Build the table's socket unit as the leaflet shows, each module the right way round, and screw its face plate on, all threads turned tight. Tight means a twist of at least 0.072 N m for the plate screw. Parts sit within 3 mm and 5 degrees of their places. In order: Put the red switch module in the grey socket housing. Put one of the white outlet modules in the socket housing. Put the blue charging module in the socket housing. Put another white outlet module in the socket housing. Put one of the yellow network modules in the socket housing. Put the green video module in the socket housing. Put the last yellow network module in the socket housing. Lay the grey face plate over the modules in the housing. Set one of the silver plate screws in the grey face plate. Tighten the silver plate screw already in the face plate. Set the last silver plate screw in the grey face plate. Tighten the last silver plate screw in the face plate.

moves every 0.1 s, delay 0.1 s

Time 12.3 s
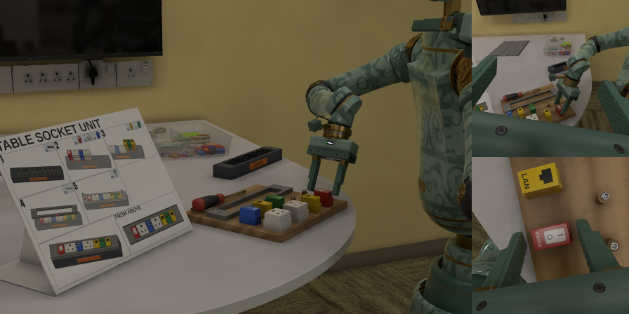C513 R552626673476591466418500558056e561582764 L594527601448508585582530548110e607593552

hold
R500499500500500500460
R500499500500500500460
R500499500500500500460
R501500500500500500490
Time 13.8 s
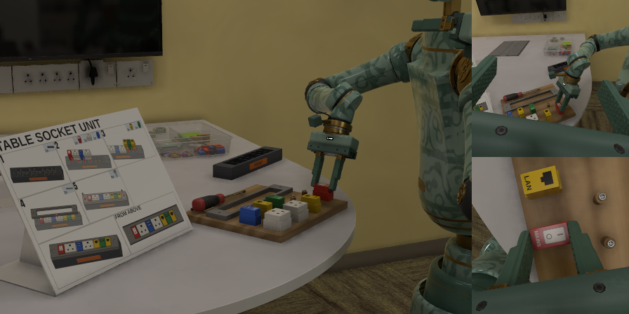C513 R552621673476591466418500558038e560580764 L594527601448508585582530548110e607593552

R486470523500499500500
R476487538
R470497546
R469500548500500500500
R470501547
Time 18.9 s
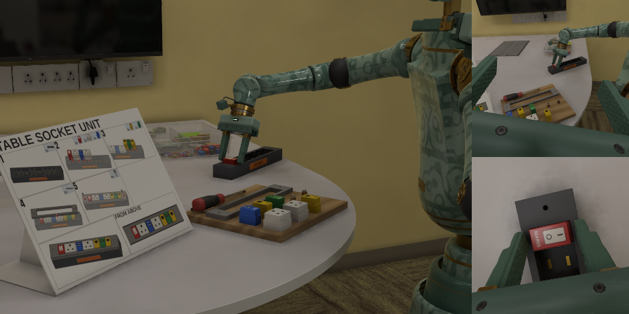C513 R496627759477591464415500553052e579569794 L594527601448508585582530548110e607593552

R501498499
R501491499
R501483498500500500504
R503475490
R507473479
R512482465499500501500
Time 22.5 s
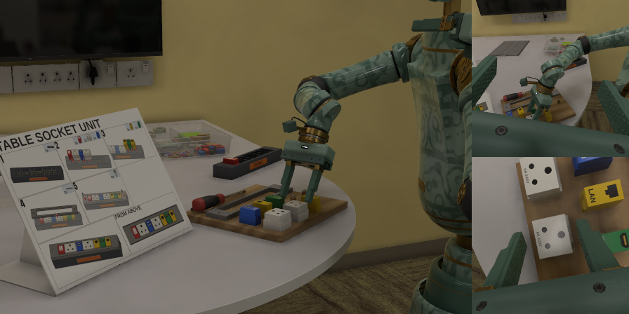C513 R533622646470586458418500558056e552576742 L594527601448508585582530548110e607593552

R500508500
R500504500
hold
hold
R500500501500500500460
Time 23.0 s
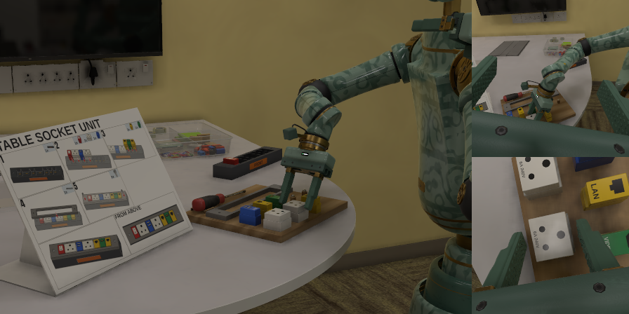C513 R533625646470585458418500558056e553578742 L594527601448508585582530548110e607593552

R500500501500500500460
R501500500500500500462
hold
hold
hold
R500491500
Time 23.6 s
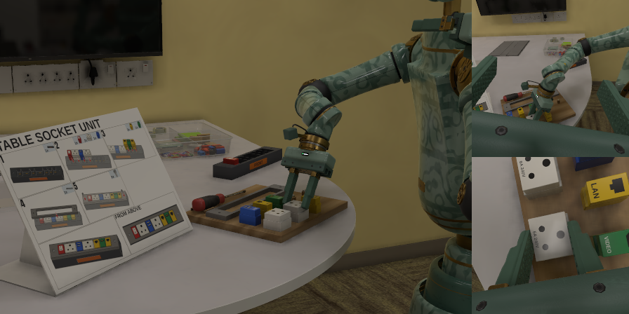C513 R533626646470585458418500558038e553578742 L594527601448508585582530548110e607593552

R500481501
R499468503
R497461508
R493470525
R489485542500499500500
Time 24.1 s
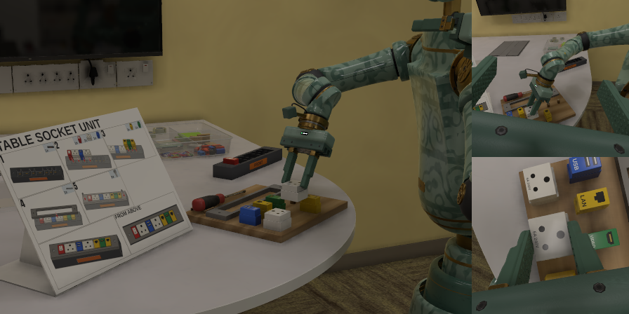C513 R532612649470585458418500558038e551571743 L594527601448508585582530548110e607593552

R486496552
R485500554
R486501554500499500500
R486501554
R486501554
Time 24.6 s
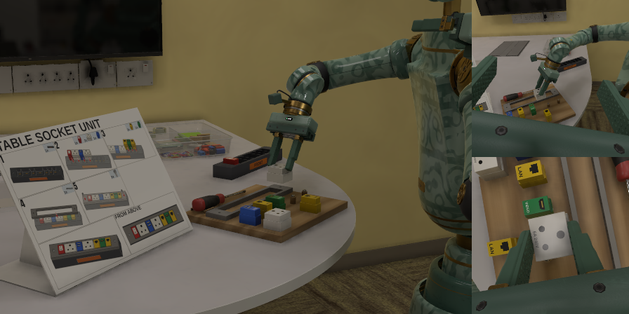C513 R525610676470585457418500557038e557569767 L594527601448508585582530548110e607593552

R486501554
R486501554501499499500
R485500554
R485500554
R486501554
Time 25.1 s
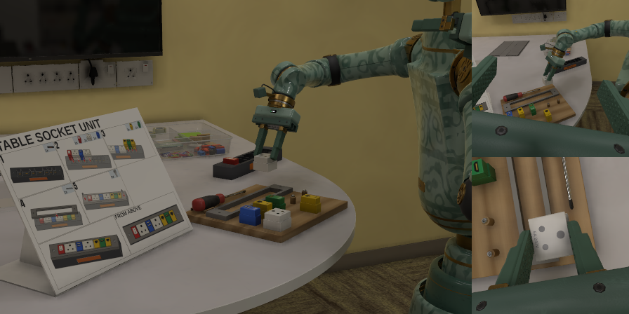C513 R518611704471586457417500556038e570566788 L594527601448508585582530548110e607593552

R486501553500499500500
R486501553
R486500554
R487500554
R486500553501499500500
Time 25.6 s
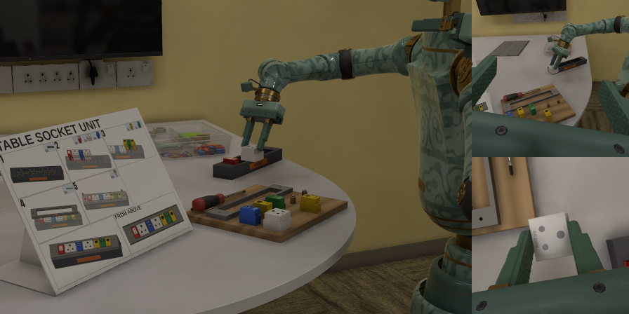C513 R510611732472585456416501555038e583563799 L594527601448508585582530548110e607593552

R486501553
R486500552
R487501550
R489505542
R492510531
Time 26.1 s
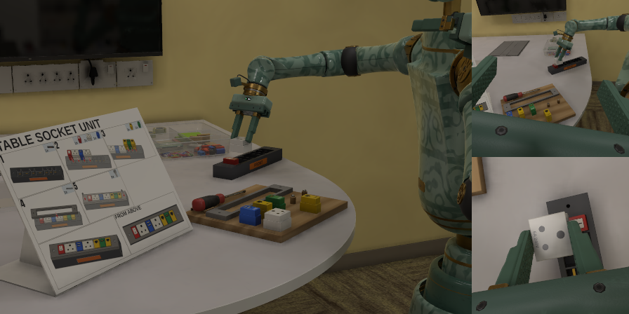C513 R503612759472585456416500554038e588561802 L594527601448508585582530548110e607593552

R496515518
R499515508500499500500
R500510502
hold
R500500500
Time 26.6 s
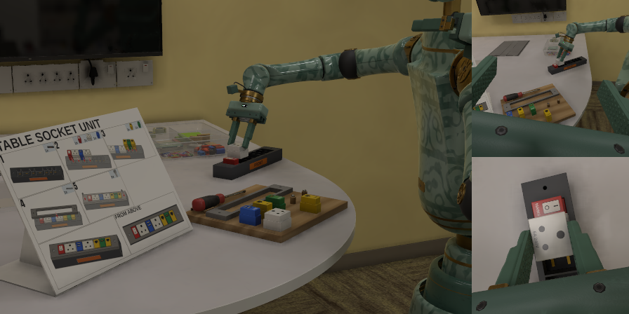C513 R501618766473585456415500553038e587563802 L594527601448508585582530548110e607593552

hold
hold
R501501500
R501502499
R500504499
R500505500
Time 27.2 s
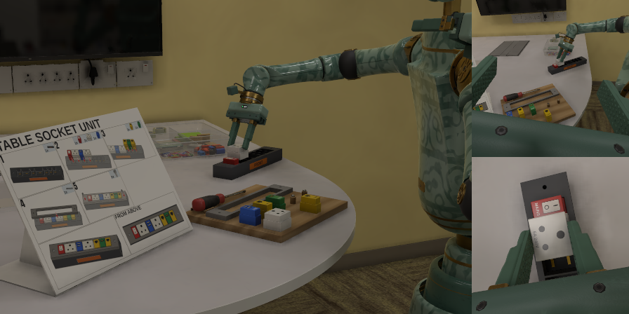C513 R501619766473585456415500553038e587563802 L594527601448508585582530548110e607593552

R501506500
R501505500
R500505500
R500506500
R500506500
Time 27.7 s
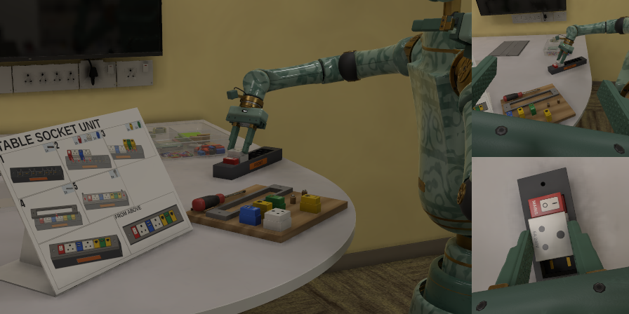C513 R501622766473585456415500553038e587564801 L594527601448508585582530548110e607593552

R501505500
R501505500
R501505500
R501505500
R500505500
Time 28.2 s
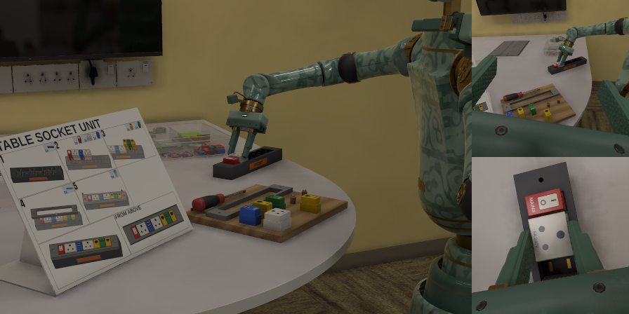C513 R501625766472585456415500553038e587566801 L594527601448508585582530548110e607593552

R500504500
hold
hold
R501501500500501500514
hold
hold
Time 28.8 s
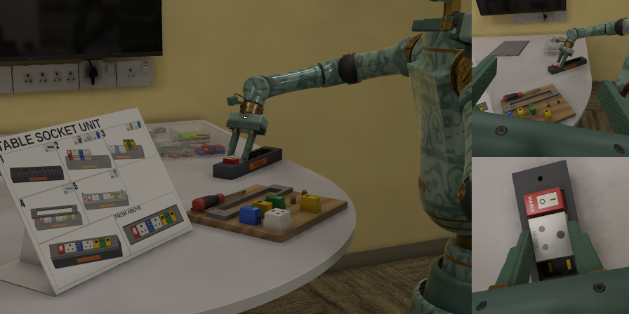C513 R501626766472585456416500554038e587566801 L594527601448508585582530548110e607593552

R500500500
R500498500
R500490500
R500481497500500500504
R501474486
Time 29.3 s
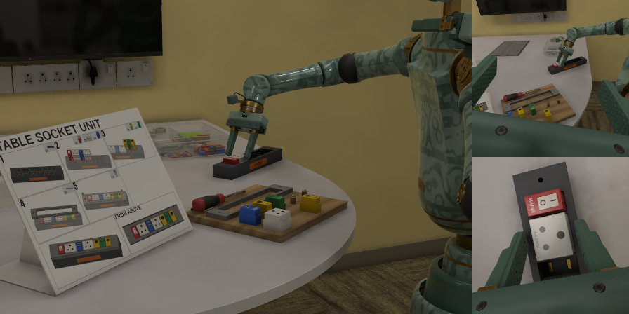C513 R501624766472585456416500554056e587566801 L594527601448508585582530548110e607593552

R502473472e497488501
R502483458
R503494448
R503499443500501500500
R503499443
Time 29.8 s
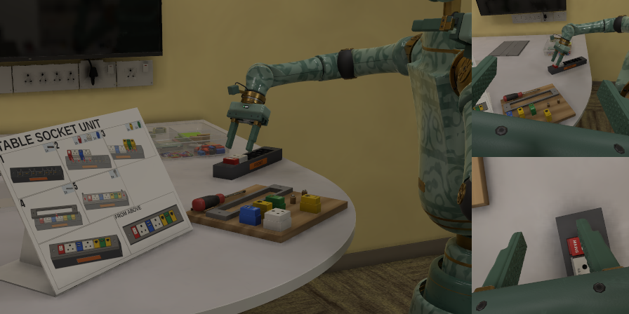C513 R502616747472585456416500554056e584562800 L594527601448508585582530548110e607593552

R504499443499501501500
R504500443
R504500443
R503499442
R503499443500501500500
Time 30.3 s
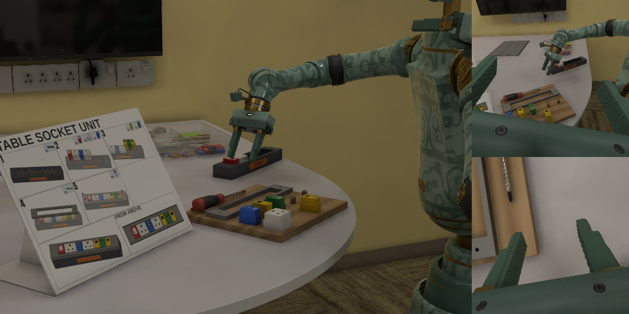C513 R503616716471585456417500555056e574566791 L594527601448508585582530548110e607593552

R504499443
R504499443499501501500
R504499443499501501500
R504499443
R503499443
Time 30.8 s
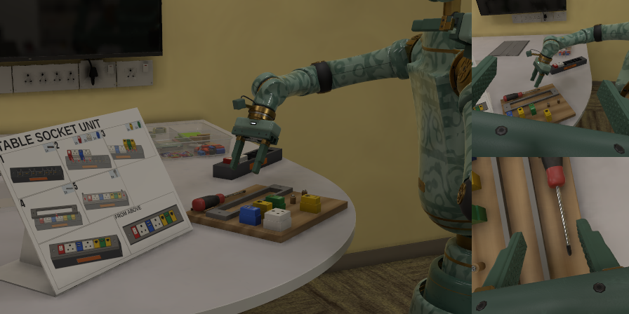C513 R505616686470585456418500557056e561569774 L594527601448508585582530548110e607593552

R503499443500501500500
R504499444
R504499444499501501500
R504499445
R504501449
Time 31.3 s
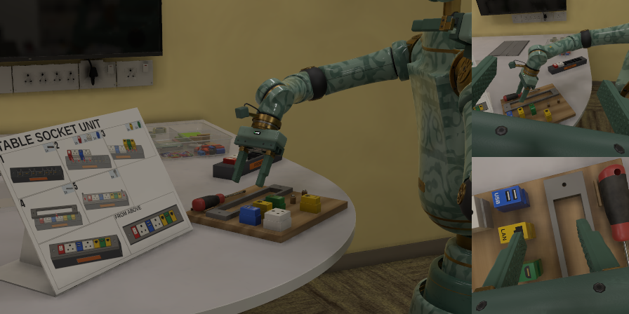C513 R507616656469585456418500558056e552570750 L594527601448508585582530548110e607593552

R503502456
R502506468
R501508481
R500506492
hold
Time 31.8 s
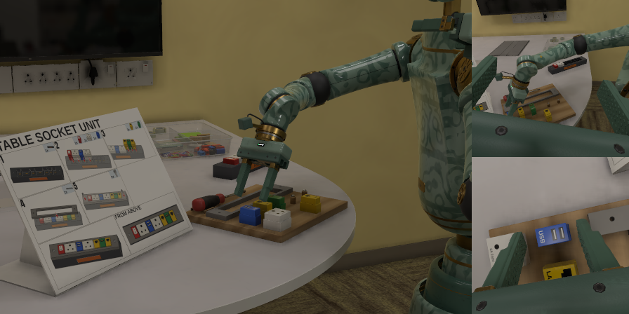C513 R508619638469585457418500558056e551571730 L594527601448508585582530548110e607593552

R500499500500501500500
R501499501
hold
hold
R500500500
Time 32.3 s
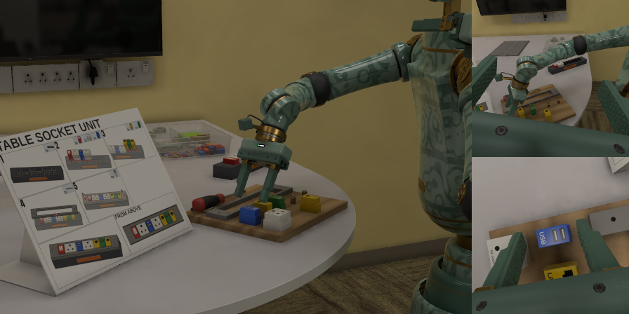C513 R508619638469585457419500559056e551572730 L594527601448508585582530548110e607593552

hold
R500502500
R501507500500499500500
R501511499
R501512499
R500510500
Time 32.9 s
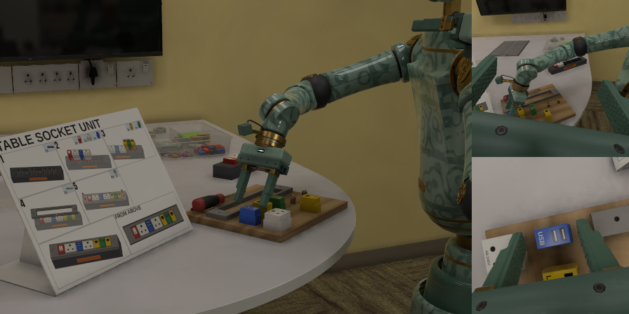C513 R507622638469585456418500558056e551573729 L594527601448508585582530548110e607593552

R500509501
R500506501
hold
hold
R501499500500500500460
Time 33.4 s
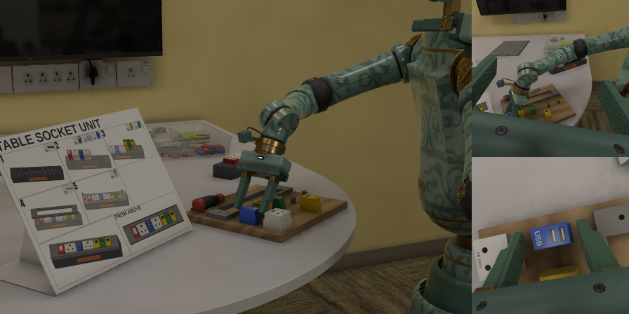C513 R507625638469585456418500558056e552575729 L594527601448508585582530548110e607593552

R501499500500500500460
R500500500500500500462
hold
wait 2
R501491500
R501481501
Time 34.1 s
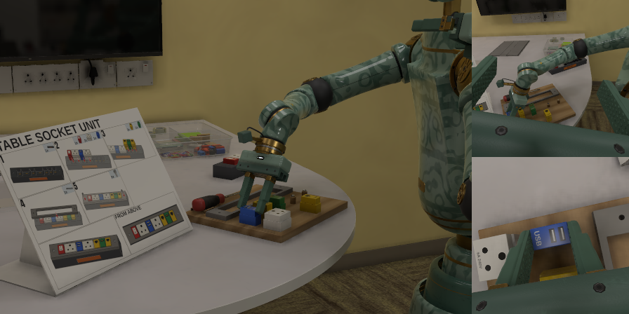C513 R507625638469585456418500558038e552575729 L594527601448508585582530548110e607593552

R500467503
R500460509
R499470526
R499486544
R499496554499499500500
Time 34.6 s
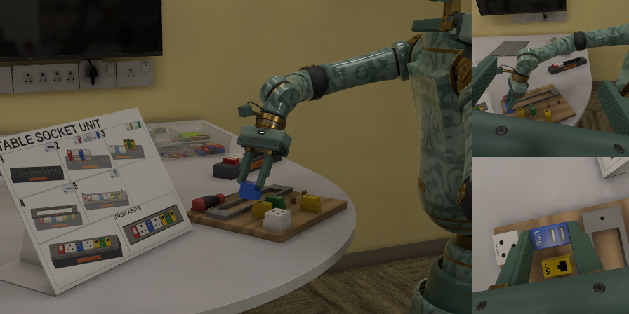C513 R507611643469585457419500558038e549567735 L594527600448508585582530548110e607593552

R499499556
R500501556
R500501556501499500500
R499501557
R499501557
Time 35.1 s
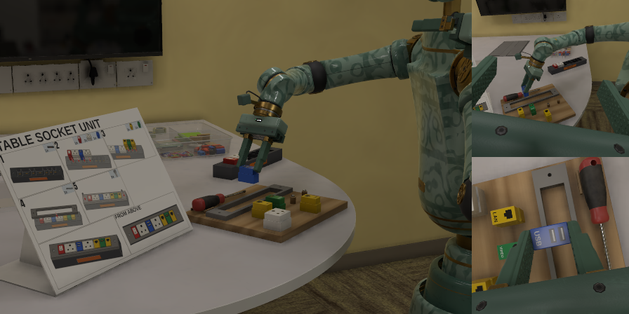C513 R507610671469584456418500557038e554567762 L594527601448508585582530548110e607593552

R499502557500499499500
R500501556
R500501556
R500501556501499500500
R499501557
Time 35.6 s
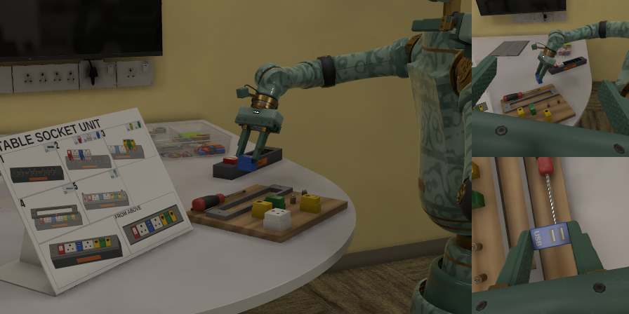C513 R507610701470584455417500556038e567566784 L594527601448508585582530548110e607593552

R499501556
R500501556
R500500556500499500500
R500500556
R499501556
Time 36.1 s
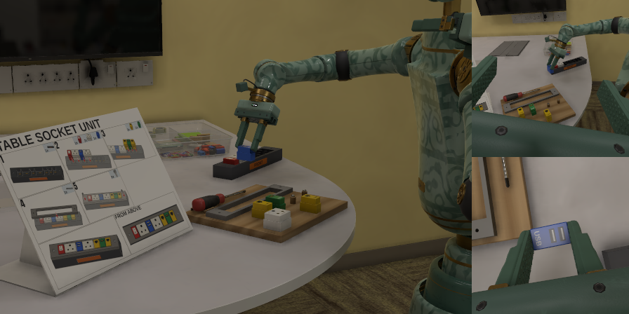C513 R507611730470584455416500555038e581563798 L594527601448508585582530548110e607593552

R499501555
R500500555500499500500
R500500554
R500501552
R500506542501500499500
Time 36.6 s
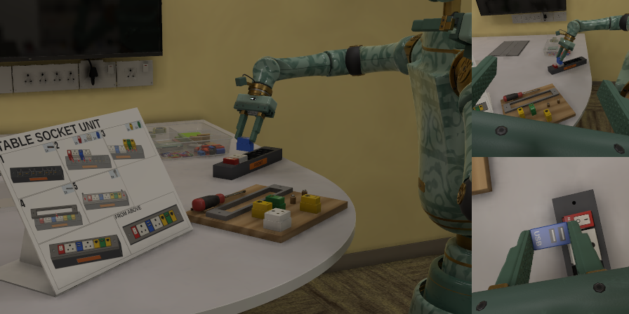C513 R506611760471584454416500554038e592560805 L594527601448508585582530548110e607593552

R500511530
R500516517
R500517508
R500511503
hold
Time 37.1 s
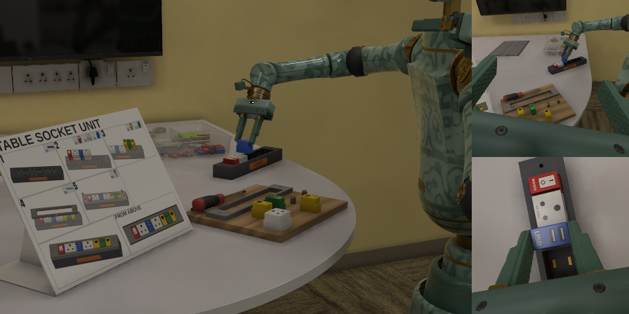C513 R506617774471584455416500554038e593561805 L594527601448508585582530548110e607593552

hold
hold
R501501499
R501502499
R501504500
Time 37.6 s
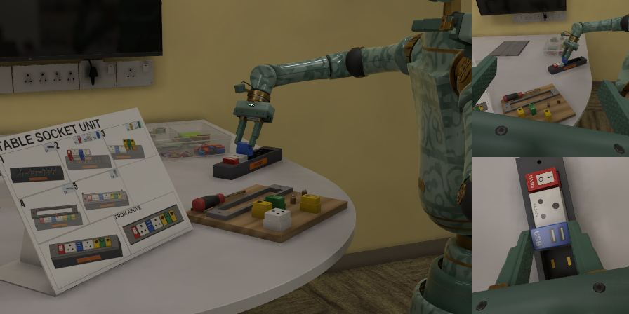C513 R506619774471585455416500554038e593562805 L594527601448508585582530548110e607593552

R500505500
R500505500
R500505500
R501505500
R501506500
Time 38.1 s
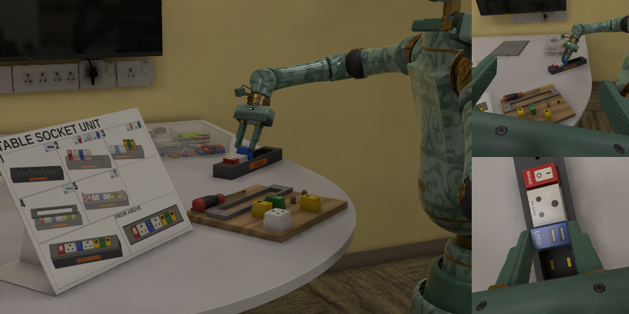C513 R506621774471585455416500554038e593563805 L594527601448508585582530548110e607593552

R501506500
R501505500
R501505500
R500506499
R500506499
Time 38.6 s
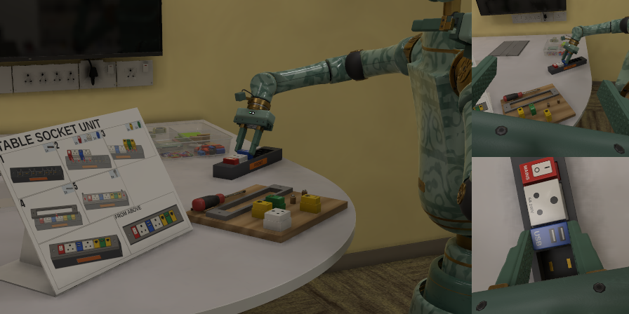C513 R506625774471585455416500554038e593564804 L594527601448508585582530548110e607593552

R501505500
R501504500
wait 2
L500500500
hold
R500500500
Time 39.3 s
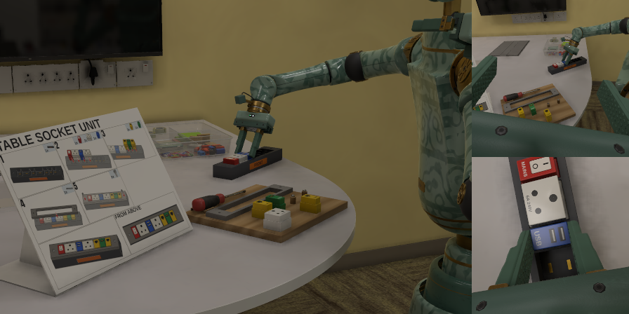C513 R506626774471584455416500554038e593565804 L594528601448508585582530548110e607594552

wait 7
R500500500500500500514
hold
hold
hold
R501497500
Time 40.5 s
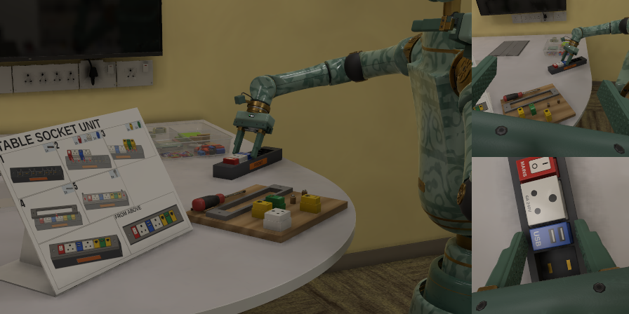C513 R506626774471585455416500554052e592565804 L594528601448508585582530548110e607594552

R501491500
R501483497500500500504
R501475489
R502472478
R504481463
